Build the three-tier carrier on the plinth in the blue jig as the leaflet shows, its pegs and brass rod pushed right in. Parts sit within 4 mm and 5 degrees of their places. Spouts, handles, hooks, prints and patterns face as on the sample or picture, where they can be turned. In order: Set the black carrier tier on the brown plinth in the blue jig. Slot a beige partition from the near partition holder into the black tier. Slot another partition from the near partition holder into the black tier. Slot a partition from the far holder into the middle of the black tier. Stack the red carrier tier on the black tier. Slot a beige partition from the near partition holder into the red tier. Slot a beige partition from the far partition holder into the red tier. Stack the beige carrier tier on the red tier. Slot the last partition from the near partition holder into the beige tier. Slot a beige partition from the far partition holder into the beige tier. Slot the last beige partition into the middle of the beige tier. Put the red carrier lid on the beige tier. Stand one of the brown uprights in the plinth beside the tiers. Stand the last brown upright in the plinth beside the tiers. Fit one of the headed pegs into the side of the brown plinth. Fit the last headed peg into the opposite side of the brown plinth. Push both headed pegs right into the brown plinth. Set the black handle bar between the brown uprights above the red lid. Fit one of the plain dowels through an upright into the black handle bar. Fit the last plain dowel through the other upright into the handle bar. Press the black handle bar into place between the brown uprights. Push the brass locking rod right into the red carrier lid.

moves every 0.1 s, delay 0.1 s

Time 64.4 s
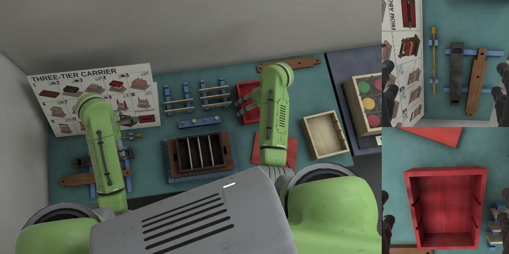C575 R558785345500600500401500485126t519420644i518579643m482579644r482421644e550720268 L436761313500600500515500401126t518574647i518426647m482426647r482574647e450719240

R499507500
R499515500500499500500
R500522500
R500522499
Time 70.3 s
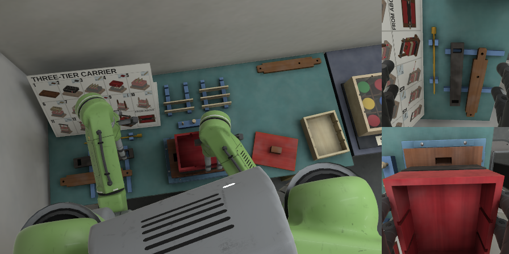C575 R512771304500600500513500401116t519432648i518564647m482564647r482434647e555720241 L436761313500600500515500401126t518574647i518426647m482426647r482574647e450719240

hold
R500500499
hold
Rt500512503i500470502m500470502r500533503
Rt500505501i500490502m500490502r500511502
Rt500499500i500501500m500501500r500499500
Ri500501500m500501500
Rt500499501i500501501m500501501r500499501
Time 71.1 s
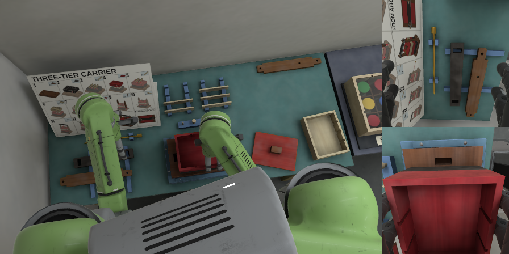C575 R512771304500600500513500401121t519429647i518567647m482567647r482432646e555720241 L436761313500600500515500401126t518574647i518426647m482426647r482574647e450719240

Rt500499501i500501501m500501501r500498501
R500498499t500496499i500506500m500506500r500494500
R500493499t500494498i500508499m500508499r500492499
R500486500t500494497i500507498m500507498
R500473500t500499499i500503499m500503499r500498499
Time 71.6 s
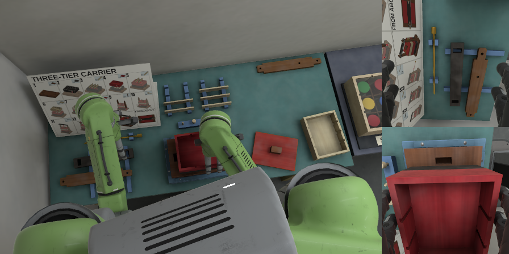C575 R512769304500600500513500401126t519424646i518575647m482575647r482424646e555720241 L436761313500600500515500401126t518574647i518426647m482426647r482574647e450719240

R499464501t500506501i500496500m500496500r500505500
R494471510t500513502i500490501m500489501r500511501
R488485520t500515501i500488500m500487500r500512500
R485494526t500511500i500488500m500488500r500512500
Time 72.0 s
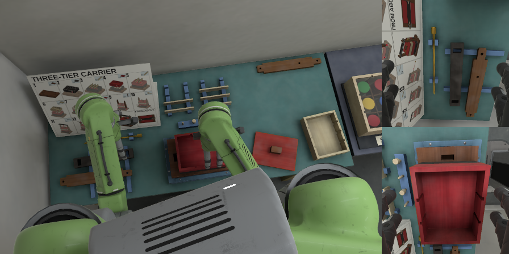C575 R510757307500600500513500401121t519432647i518569647m482568647r482431647e553715244 L436761312500600500515500401126t518574647i518426647m482426647r482574647e450719240

R485498528t500507500i500489500m500489500r500511500
R485499528t500505500i500488500m500488500r500512500
R485500527t500504500i500488500m500488500r500512500e483502526
R485501526501499500500t500505500i500488500m500489500r500512500e484504526 Le500500500
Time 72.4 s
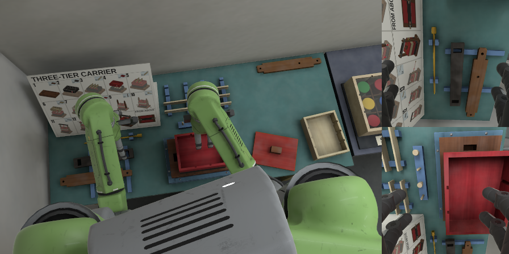C575 R504757319500600499513499401095t519443647i518554647m482553647r482446647e545714255 L436761313500600500515500401126t518574647i518426647m482426647r482574647e450719240

R486502525t500507500i500488500m500488500r500512500
R486506525t500509500i500488500m500488500r500512500
R486510525t500509500i500488500m500488500r500512500
R487514523t500509500i500488500m500488500r500512500
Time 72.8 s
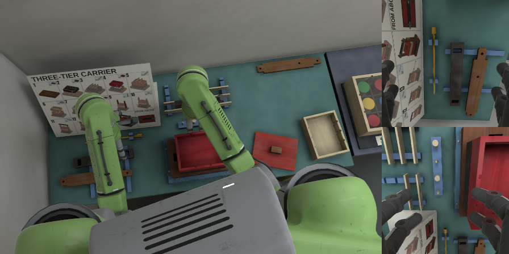C575 R497759331501600499514499401072t519452647i518539647m482539647r482461647e538715267 L436761313500600500515500401126t518574647i518426647m482426647r482574647e450719240

R488517521t500509500i500488500m500488500r500512500
R490520519t500510500i500488500m500488500r500512500
R490522518t500512500i500488500m500487500r500512500
R491523517t500512500i500490500m500493500r500511500
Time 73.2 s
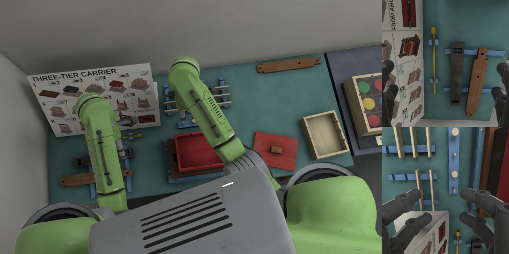C575 R492767340501600499514499401046t519463647i518525647m482525647r482475647e533717275 L436761313500600500515500401126t518574647i518426647m482426647r482574647e450719240

R491523517t500512500i500494500m500494500r500505500
R491523517t500512500i500496500m500496500r500504500
R490523517t500502500i500495499m500495499r500505499
R491522516t500508497i500485494m500484494r500516494
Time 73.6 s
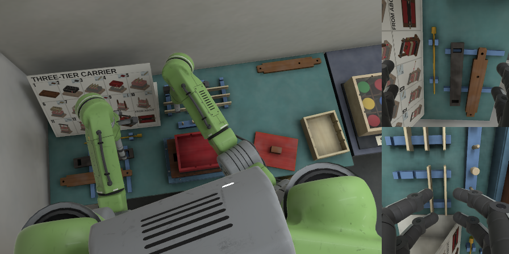C575 R488777348501600499514499401022t519479647i518517647m482517647r482483647e529717282 L436761313500600500515500401126t518574647i518426647m482426647r482574647e450719239

R493519514t500505500i500500499m500500499r500500499
R495514510t500507498i500494498m500494498r500506498
R497509505t500498501i500508503m500508503r500492503
R499504502t500500501
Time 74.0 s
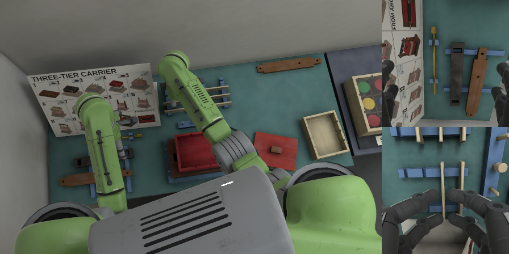C575 R485785354501600500514499401010t519485645i518510644m482510644r482490644e525716288 L436761313500600500515500401126t518574647i518426647m482426647r482574647e450719239

Ri500506502m500506502
R501499499
hold
hold
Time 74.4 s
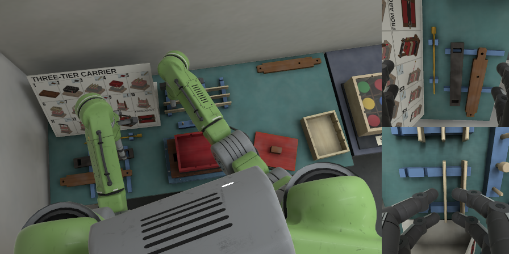C575 R484785354500600500514500401016t519484647i518516646m482516647r482484647e525716289 L436761313500600500515500401126t518574647i518426647m482426647r482574647e450719239

hold
R501506499
R501513499
R500517499
R500518500
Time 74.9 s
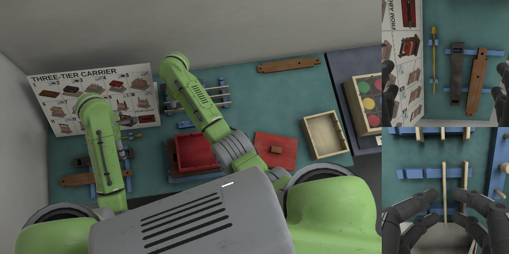C575 R484788354500600500514500401016t519484647i518516646m482516647r482484647e525717289 L436761313500600500515500401126t518574647i518426647m482426647r482574647e450719239

R501514499
R501508499t500503500i500498500m500497500r500503500
R500504499t500505500i500495500m500495500r500505500
R500502499t500505500m500495500r500505500
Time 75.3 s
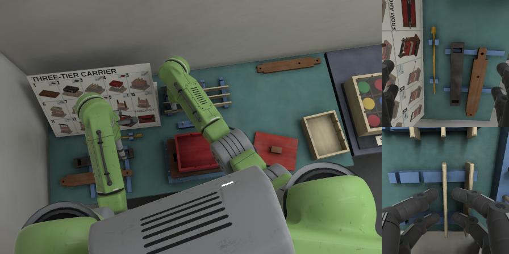C575 R484794354500600500514500401016t519485647i518516646m482516647r482484647e524717290 L436761313500600500515500401126t518574647i518426647m482426647r482574647e450719239

Rt500505500i500495500m500495500r500505500
Rt500505500i500495500m500495500r500505500
Rt500505500i500495500m500495500r500505500
R501498499t500501500i500498500m500495500r500505500
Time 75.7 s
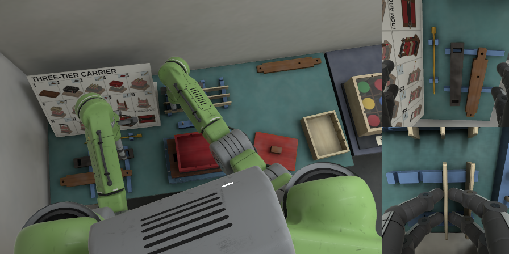C575 R484795354500600500514500401003t519491647i518510647m482510647r482490647e524717290 L436761313500600500515500401126t518574647i518426647m482426647r482574647e450719239

R501493499t500503498i500496498m500496498r500504498
R501486499t500507496i500490495m500491495r500509495
R501474498t500511495i500485493m500486492r500514492
R501463497500502500500i500485493m500485493r500515493
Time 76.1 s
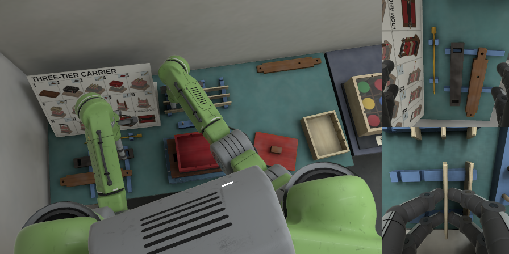C575 R484792354500600500514500401001t519492646i518509646m482509647r482492647e524717289 L436761313500600500515500401126t518574647i518426647m482426647r482574647e450719239

R503460492500510501500
R505461485499519500500
R506463481499524500500
R506465479499525500500
